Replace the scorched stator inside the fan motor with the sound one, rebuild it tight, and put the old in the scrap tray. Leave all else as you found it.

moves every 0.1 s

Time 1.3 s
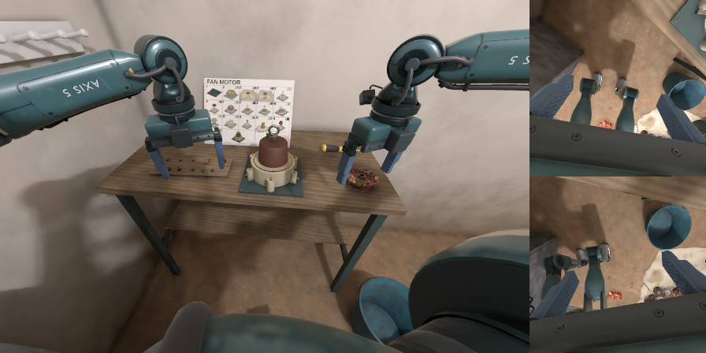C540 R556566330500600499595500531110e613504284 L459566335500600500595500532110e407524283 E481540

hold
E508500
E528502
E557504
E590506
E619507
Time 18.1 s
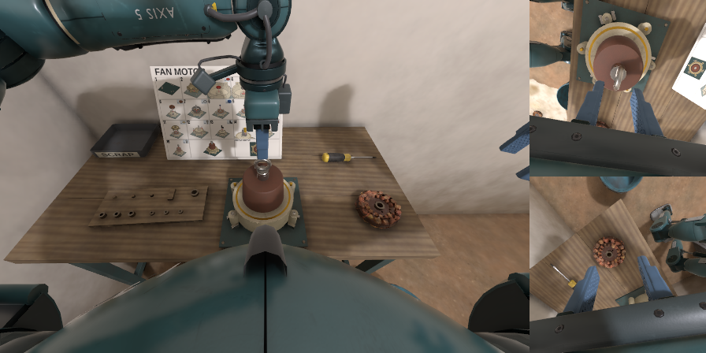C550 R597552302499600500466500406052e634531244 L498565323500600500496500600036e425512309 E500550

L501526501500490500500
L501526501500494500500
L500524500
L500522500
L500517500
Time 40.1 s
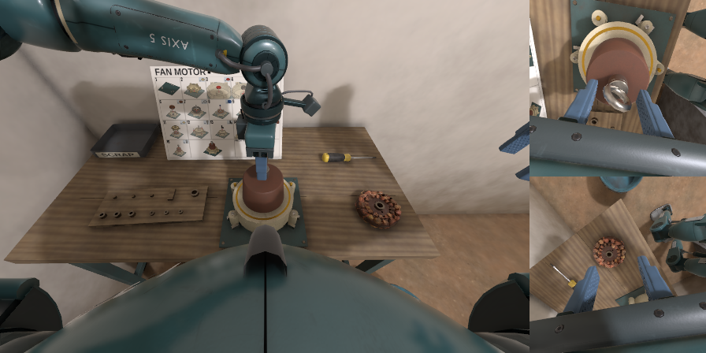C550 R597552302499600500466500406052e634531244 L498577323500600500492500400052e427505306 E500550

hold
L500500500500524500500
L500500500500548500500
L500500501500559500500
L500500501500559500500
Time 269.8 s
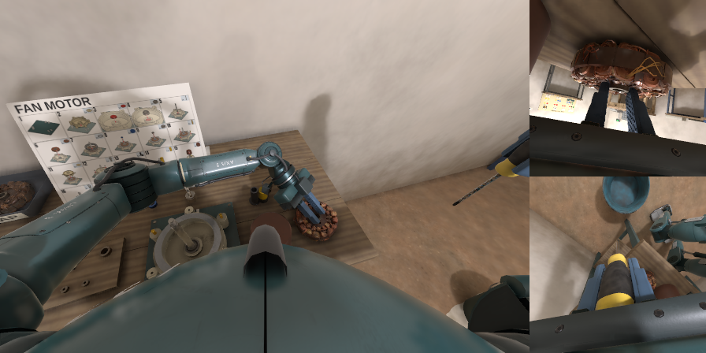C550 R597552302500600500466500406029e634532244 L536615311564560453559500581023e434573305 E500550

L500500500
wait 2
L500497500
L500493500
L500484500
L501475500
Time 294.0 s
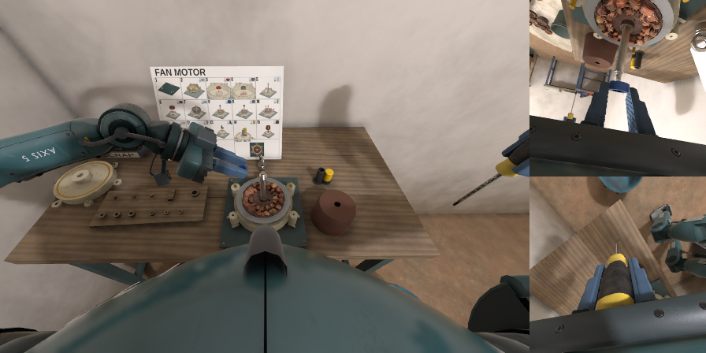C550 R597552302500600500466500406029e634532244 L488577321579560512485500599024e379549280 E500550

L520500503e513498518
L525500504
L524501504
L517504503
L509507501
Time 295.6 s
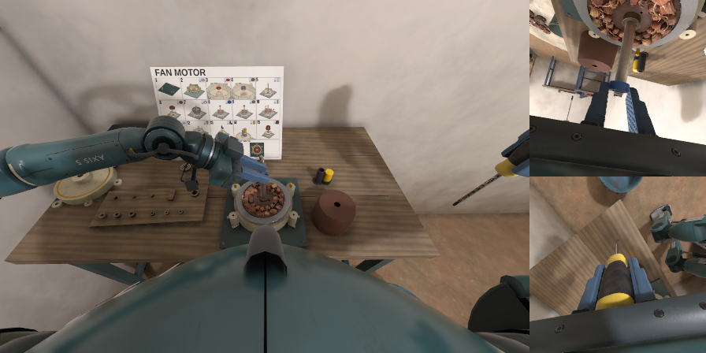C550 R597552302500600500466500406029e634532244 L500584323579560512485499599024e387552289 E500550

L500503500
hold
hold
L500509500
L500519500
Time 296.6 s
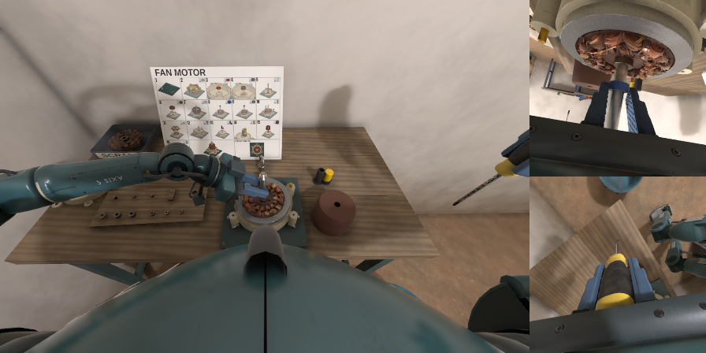C550 R597552302500600500466500406029e634532244 L500600323579560512485500599024e388559287 E500550

L500518500
L499513500
L499509500
L500505500
hold
hold
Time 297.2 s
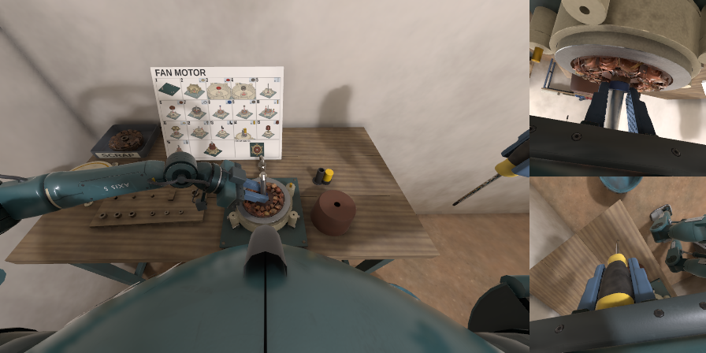C550 R597552302500600500466500406029e634532244 L500605323579560512485499599024e388562287 E500550

L499502500
L499501500500500500510
L499501500500500500507
hold
hold
hold
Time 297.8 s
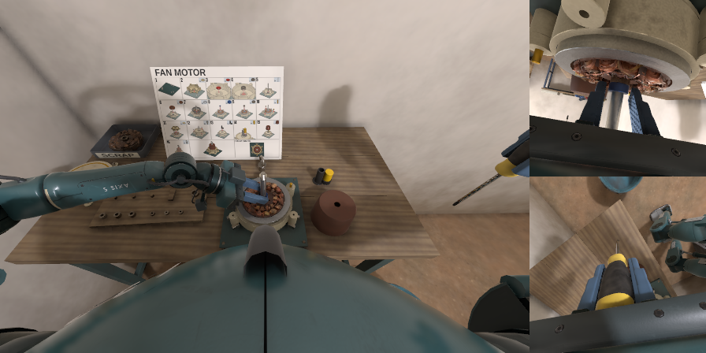C550 R597552302500600500466500406029e634532244 L499605323579560512485500599031e388562286 E500550

hold
L492493499
L483487498e488486492
L478483497e483484487
L476484498
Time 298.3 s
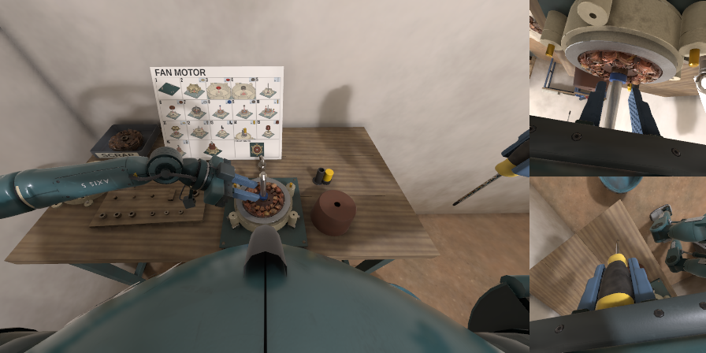C550 R597552302500600500466500406029e634532244 L493599322579560512485499599031e383558283 E500550

L469486506499499500500
L461490515499498500521
L456497524500498500500
L456503530500498500500
L458506533500497500500
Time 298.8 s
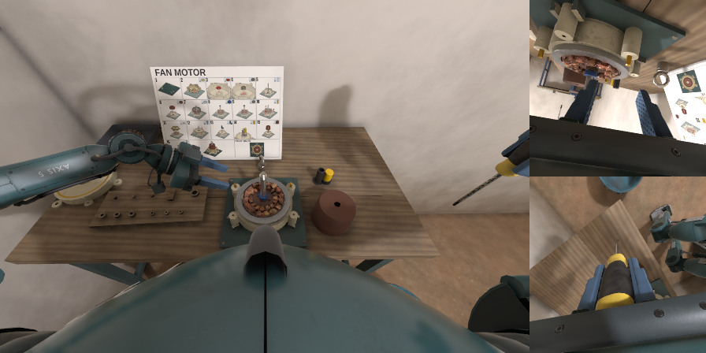C550 R597552302500600500466500406029e634532244 L474597331579560514482500598051e376554273 E500550

L458507533500497501500
L458506532500497501500
L458506532500497500500
L458506533500497500500
L458506533500497500500
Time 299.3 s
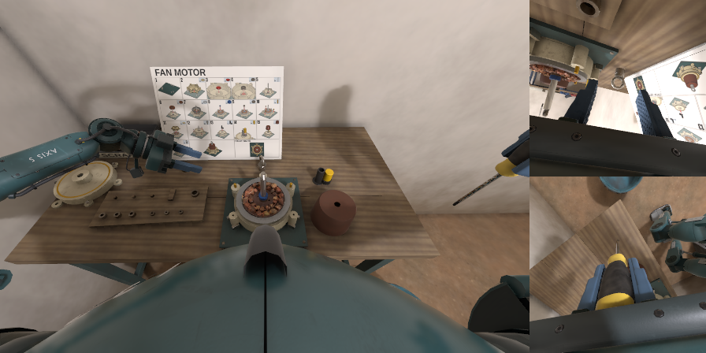C550 R597552302500600500466500406029e634532244 L449600350578560519476500597052e376555272 E500550

L458506533500497500500
L459508532500497500500e508502513
L464516528500498501500
L472523522500498501500
L484519512
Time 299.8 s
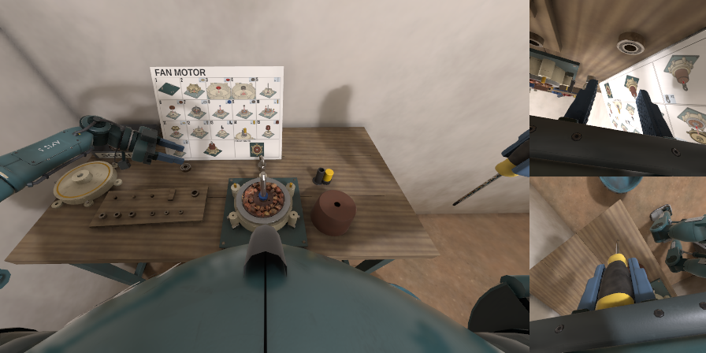C550 R597552302500600500466500406029e634532244 L431607363577560521473501596052e380558278 E500550

hold
hold
hold
L500512499
L500523499
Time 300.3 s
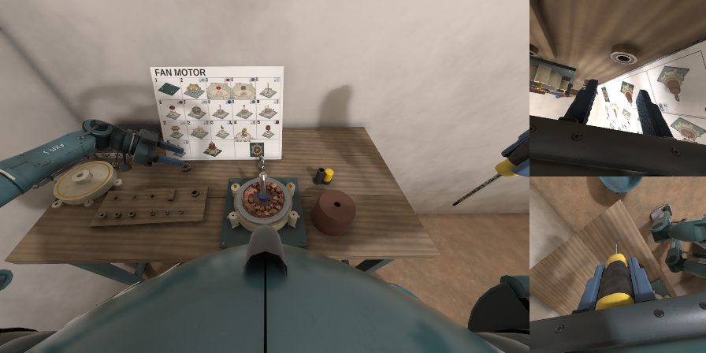C550 R597552302500600500466500406029e634532244 L431611363577560522473500596052e381559279 E500550

L500527499
L500522500
L500517500
L500512500
L500506500
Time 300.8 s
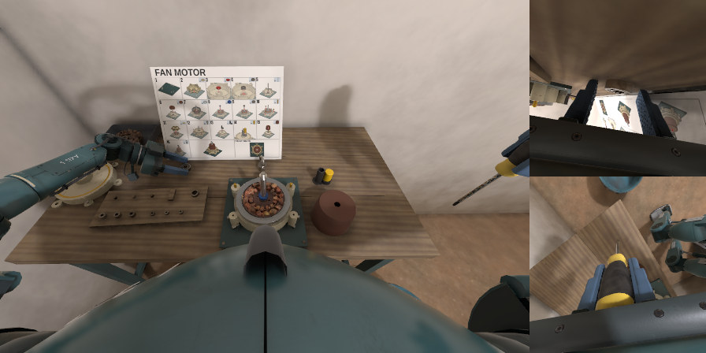C550 R597552302500600500466500406029e634532244 L431621363577560522473500596052e384564280 E500550

hold
hold
L500500500500500500460
L500500500500500500460
L500500500500500500460
L500500500500500500460
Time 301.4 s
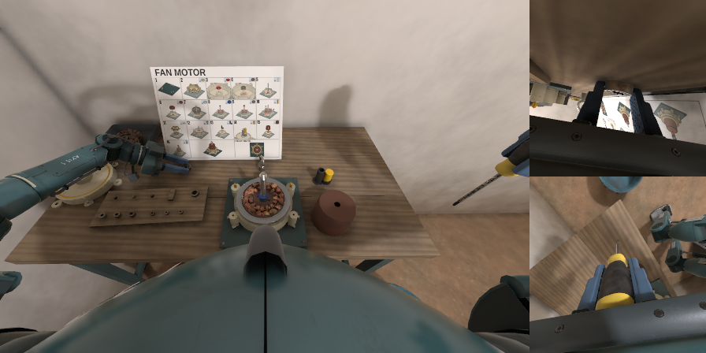C550 R597552302500600500466500406029e634532244 L431621363577560522473500596035e384565280 E500550

L500500500500500500465
hold
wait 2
L508481494500501500500
L517462488500502500500
L529458480501504500500
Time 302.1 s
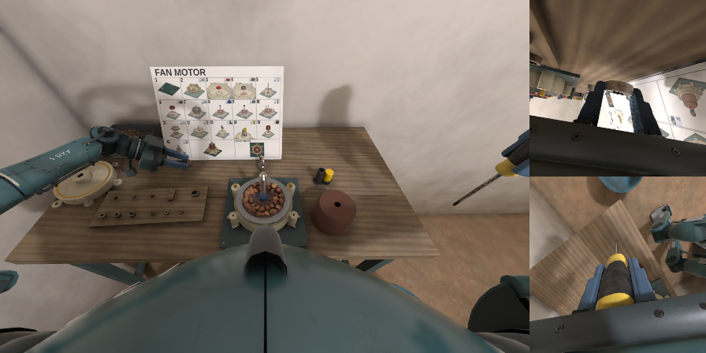C550 R597552302500600500466500406029e634532244 L435611360577560521474500597034e381561278 E500550

L537468473500505500500
L542473469500506499500
L542473469500506499500
L542473469500506500500
L542473470500506500500e497487501
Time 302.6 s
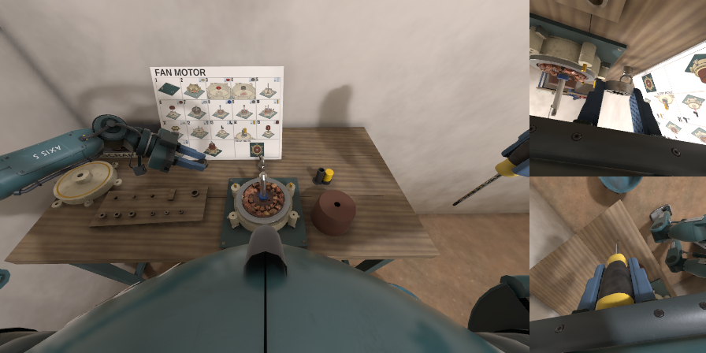C550 R597552302500600500466500406029e634532244 L457597344579560513484500599034e376555273 E500550

L542473470500506500500
L542473470499506499500
L542473469499506499500
L542473469500506500500
L542473469500506500500
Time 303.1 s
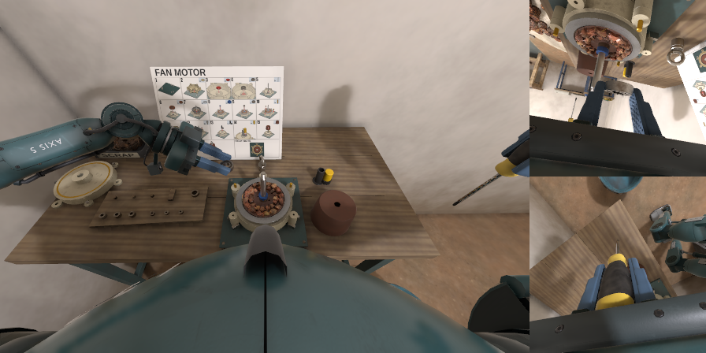C550 R597552302500600500466500406029e634532244 L479583329580560505494500600034e378550277 E500550

L539475472500505500500
L525484482
hold
hold
L499500501
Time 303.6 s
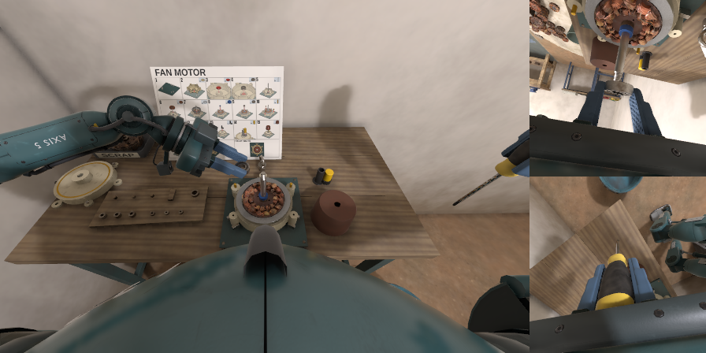C550 R597552302500600500466500406029e634532244 L488577322580560502498500600034e381549282 E500550

hold
L500500500
L505500500
L515500500
L524500501
L526500501
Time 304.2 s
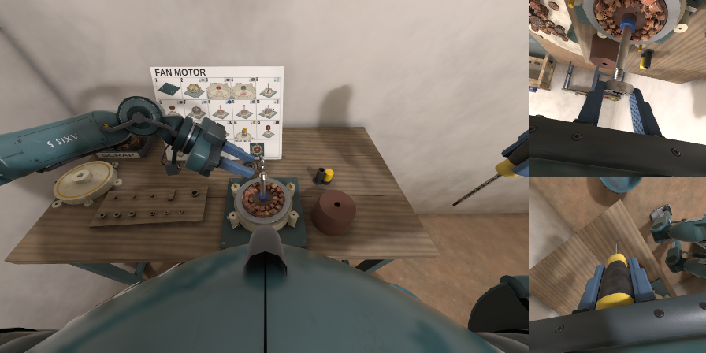C550 R597552302500600500466500406029e634532244 L493577323580560502498500600034e384549286 E500550

L521503500
L513506499
L506507500
L502509500
L500508500
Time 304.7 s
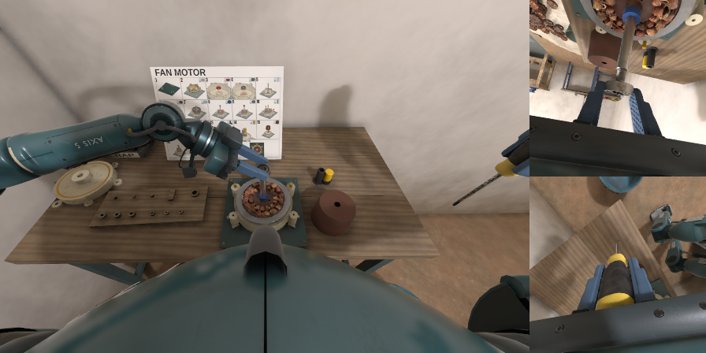C550 R597552302500600500466500406029e634532244 L500580323580560502498500600034e388551291 E500550

hold
hold
hold
L500504500
L500508500
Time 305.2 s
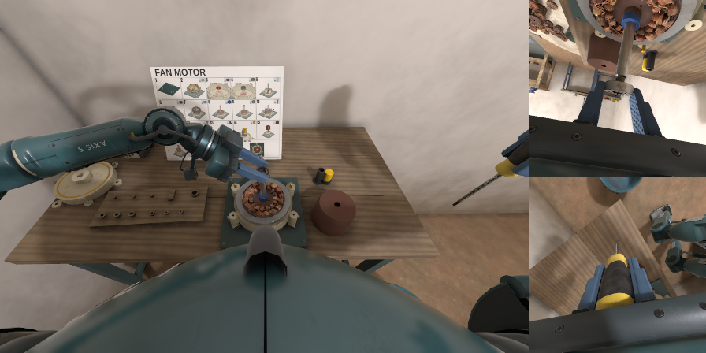C550 R597552302500600500466500406029e634532244 L500582323580560502498500600034e388552290 E500550

L500510500e499501499
L499508500
L499504500
hold
hold
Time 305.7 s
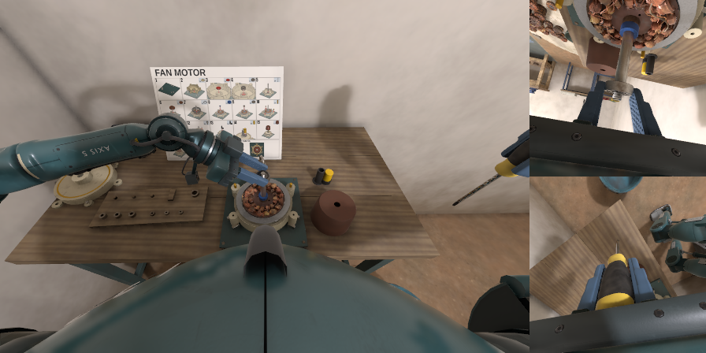C550 R597552302500600500466500406029e634532244 L500585323580560502498500600034e388552290 E500550

L500510500
L500520500
L499526500
L499525500
L499524500
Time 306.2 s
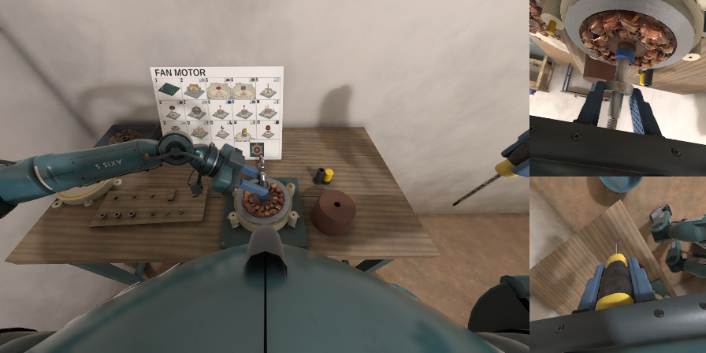C550 R597552302500600500466500406029e634532244 L500596323580560502498500600034e389557289 E500550

L499523500
L499517500
L499511500
L499507500
L499507500
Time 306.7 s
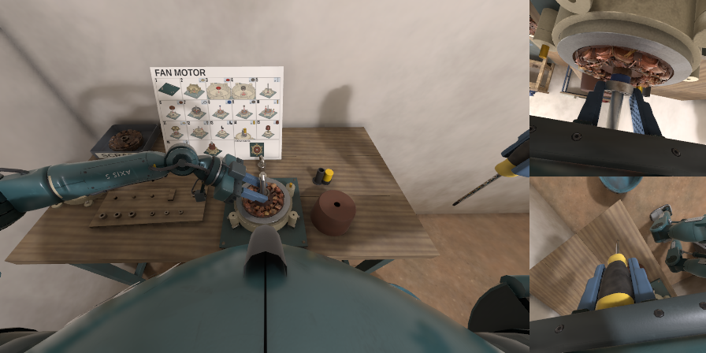C550 R597552302500600500466500406029e634532244 L500603323580560502498500600034e389561288 E500550

hold
hold
hold
L499504500500508501500
L499503500500515501500
L499502500500518501500
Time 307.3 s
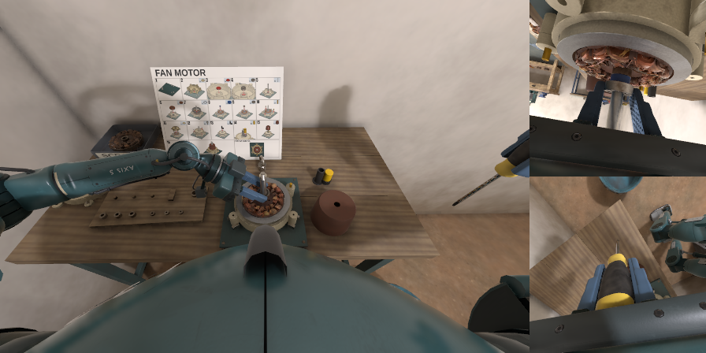C550 R597552302500600500466500406029e634532244 L500603323580560493508500600034e391562290 E500550

L499501499500517501500
L499501500500511500500
L500501500
hold
hold
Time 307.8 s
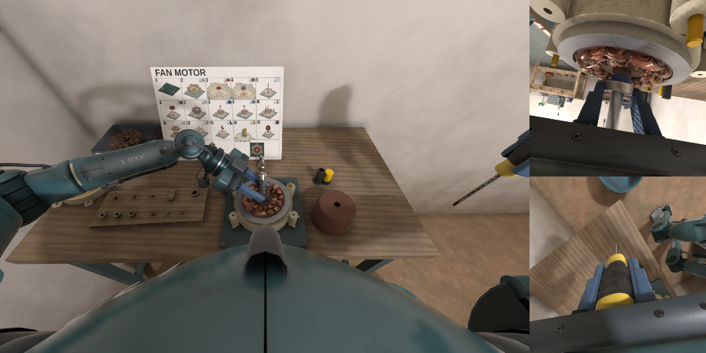C550 R597552302500600500466500406029e634532244 L499602322578560481524500597034e394563292 E500550

L500501500500500500512
hold
hold
hold
hold
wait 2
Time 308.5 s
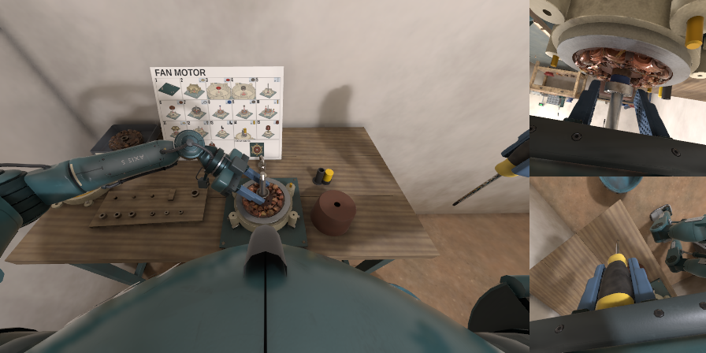C550 R597552302500600500466500406029e634532244 L499603322578560481524500597046e394563292 E500550

L492493502
L484487504
L478484506
L476484506500500501500
L466485508501500503500
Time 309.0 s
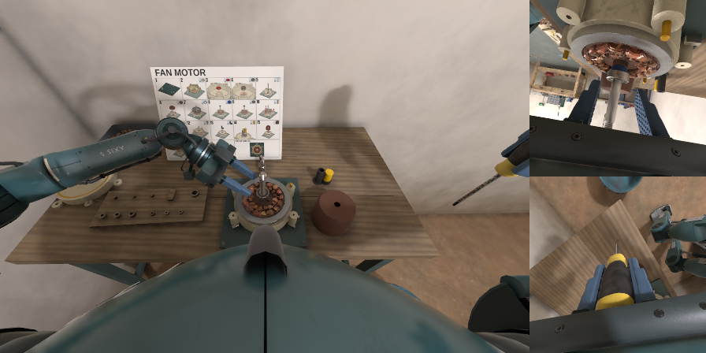C550 R597552302500600500466500406029e634532244 L490596325577560481524500597046e390560289 E500550

L455488509502499506519e479481485
L447494510502498508500e477480481
L445499509502497510500
L444503509502497511500
L444503510502497512500
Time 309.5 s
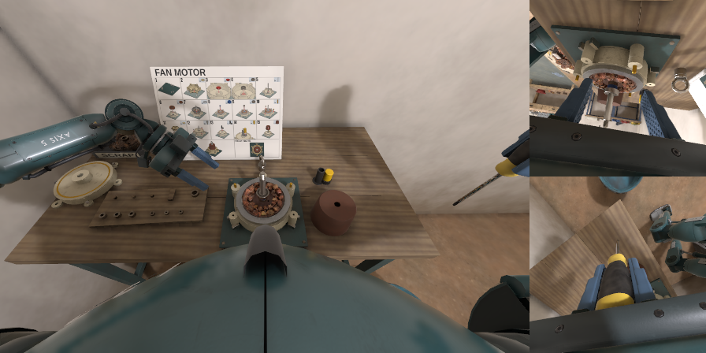C550 R597552302500600500466500406029e634532244 L462594329567573487519500598065e379551279 E500550

L444502510502497511500
L444502509502497511500
L444502509502497511500
L444502509502497512500
L444502509502497512500
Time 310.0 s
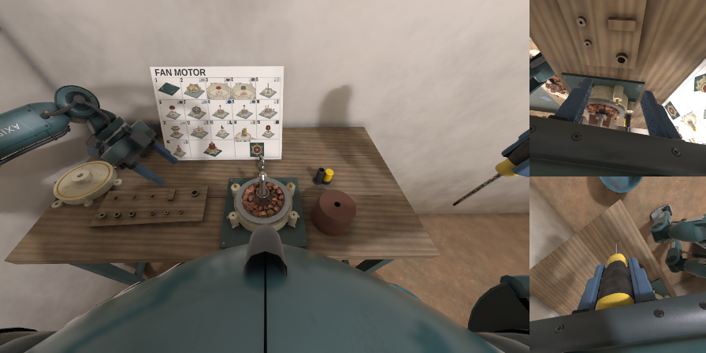C550 R597552302500600500466500406029e634532244 L435595334553584493514500599065e373546271 E500550

L444502509501497512500
L443502509501497511500e496492493
L444502509501497511500e496490493
L443502509501496512500e497492494
L444501509501496512500e499497498
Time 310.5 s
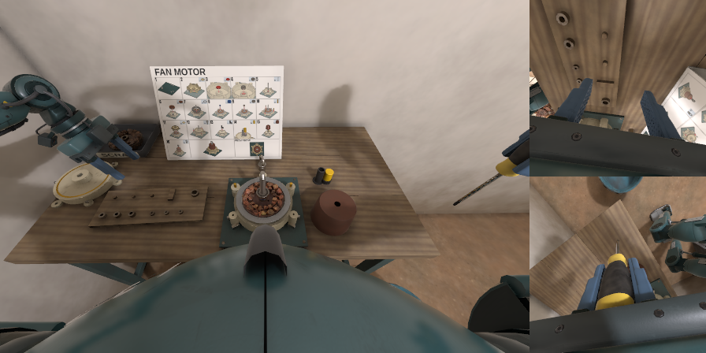C550 R597552302500600500466500406029e634532244 L402595339533594497507500600065e371542267 E500550

L443501509501497512500
L443501509501497512500
L444501509501497512500
L444501509501497512500
L444501509501497512500
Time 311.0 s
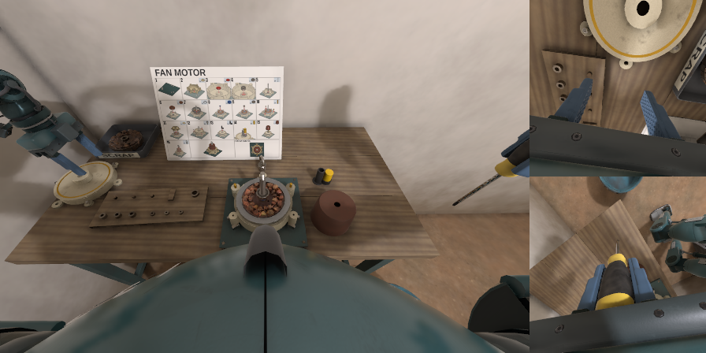C550 R597552302500600500466500406029e634532244 L372596343514599500502500600065e371541268 E500550

L445502509500497511500
L451511508500497510500
L461520506500498508500
L478517503500499505500
L492507502
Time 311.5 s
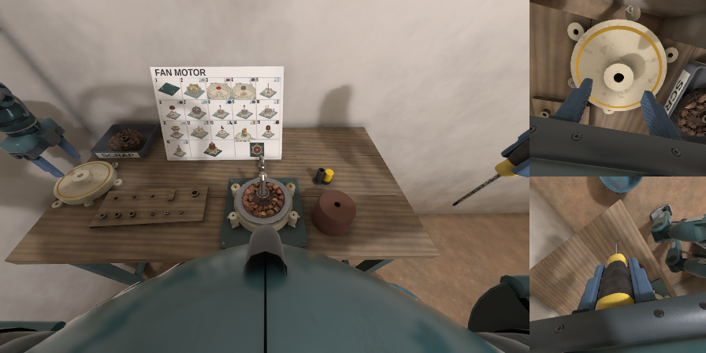C550 R597552302500600500466500406029e634532244 L353602346501600500498500600065e375543274 E500550

hold
hold
hold
hold
L500511500
L500522500
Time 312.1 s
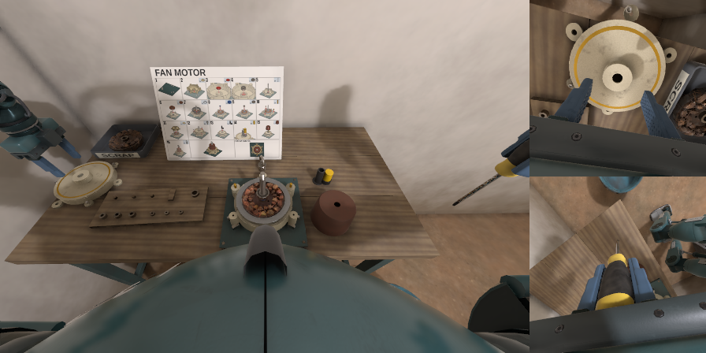C550 R597552302500600500466500406029e634532244 L353603346500600500498500600065e375543275 E500550

L500527500
L500524500
L501518500
L501511500
L500505500
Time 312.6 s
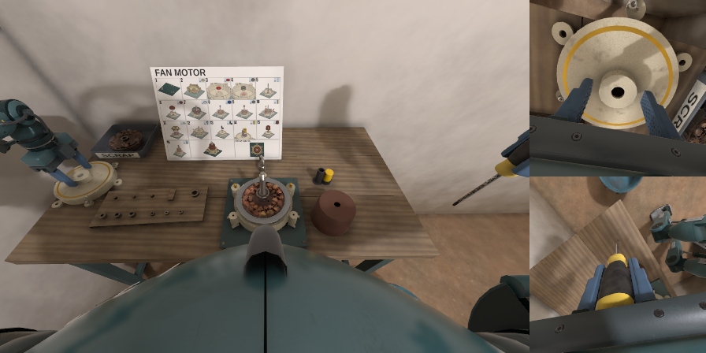C550 R597552302500600500466500406029e634532244 L353614346500600500498500600065e376547276 E500550

hold
L500500500
L500500500500500500460
L500500500500500500460
L500500500500500500460
L500500500500500500460
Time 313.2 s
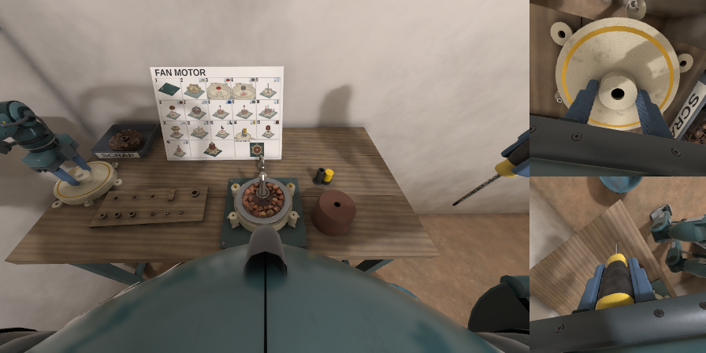C550 R597552302500600500466500406029e634532244 L353614346500600500498500600048e376547276 E500550

L500500500500500500460
L500500500500500500490
L500500500500500500490
L500500500500500500490
hold
hold
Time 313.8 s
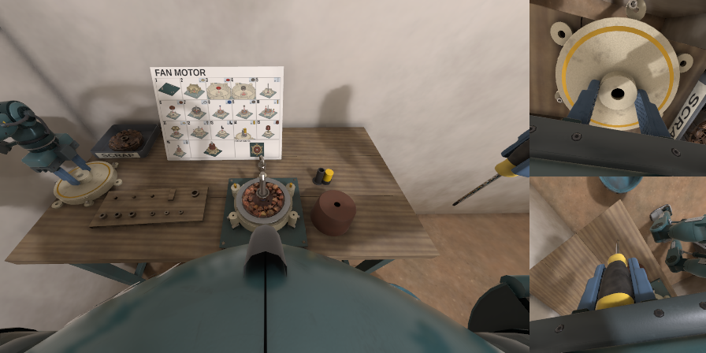C550 R597552302500600500466500406029e634532244 L353614346500600500498500600048e376547276 E500550

hold
hold
L500482500
L500463500
L500449501
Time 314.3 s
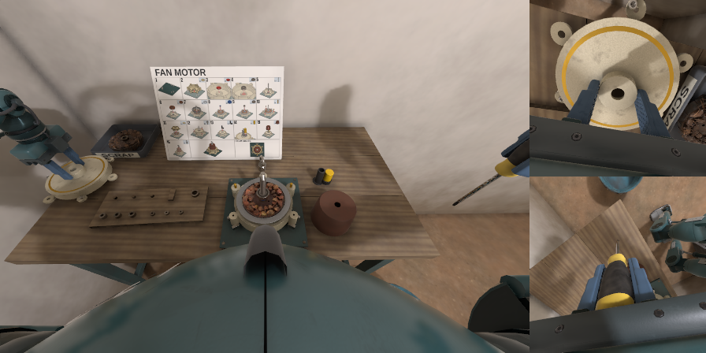C550 R597552302500600500466500406029e634532244 L353608346500600500498500600048e375545275 E500550

L500447500
L500448500
L502449500
L507450499
L513452498e500482498
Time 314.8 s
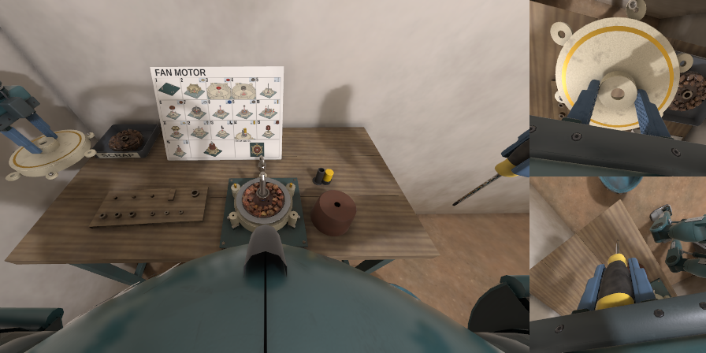C550 R597552302500600500466500406029e634532244 L355579346500600500498500600048e375537274 E500550

L523458496500498500500
L533465494500497500500
L541476493500495500500
L545485492500494500500
L548493492500494500500
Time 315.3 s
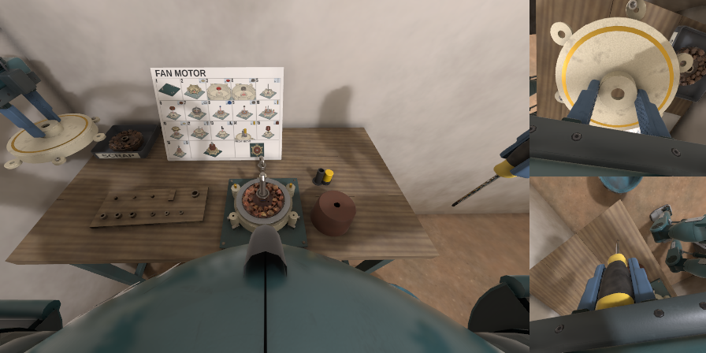C550 R597553302500600500466500406029e634532244 L374566343500600500490500600048e373533271 E500550

L550498492500495500500
L550500492500495499500
L550500492500495499500
L550499492500495499500
L550500492500495499500e505497509
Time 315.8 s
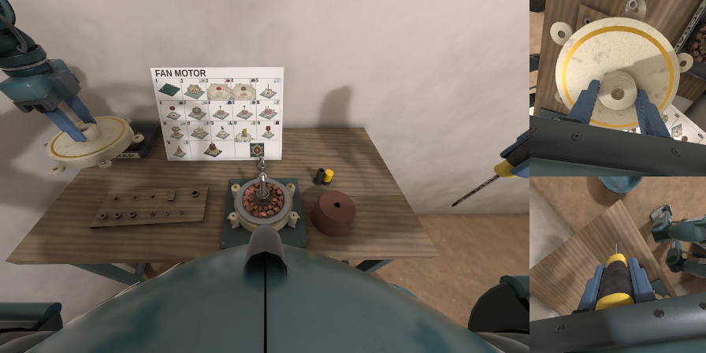C550 R597553302500600500466500406029e634532244 L397566339499600501482499598048e373534272 E500550

L550500492500495499500
L550499492500495500500
L550499492500495500500
L550499492500495500500
L549499492500495499500
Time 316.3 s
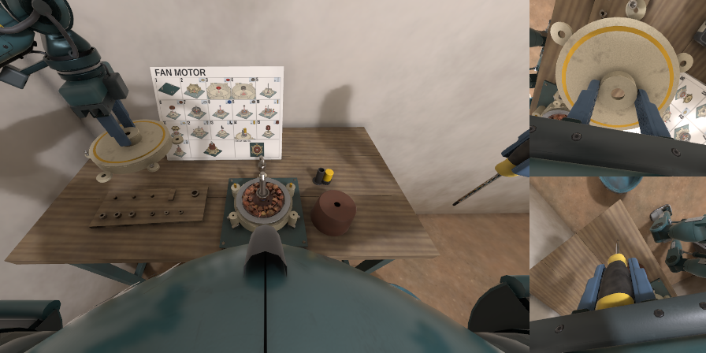C550 R597552302500600500466500406029e634532244 L426565335499600501472499596048e378532280 E500550

L549499491500496499500
L549499491500495500500e518496523
L549499492499495500500e521492524
L549499492499495500500e523492524
L549499492500495499500e526487523
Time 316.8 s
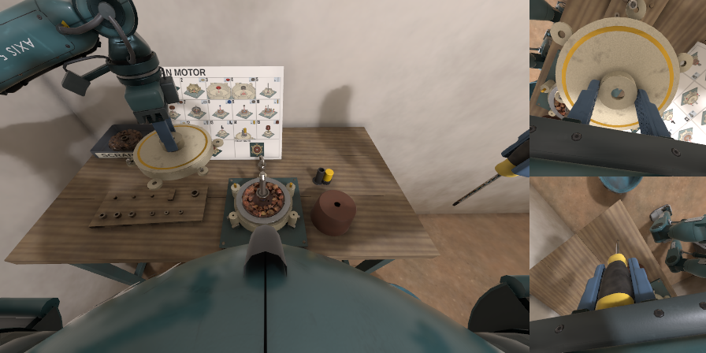C550 R597552302500600500466500406029e634532244 L449565331499600500464500593048e388530292 E500550

L549498492500495500500e527485522
L549498492500495500500e531489523
L549499492500495500500e534494523
L549499492500495499500e536493521
L549498491500495499500
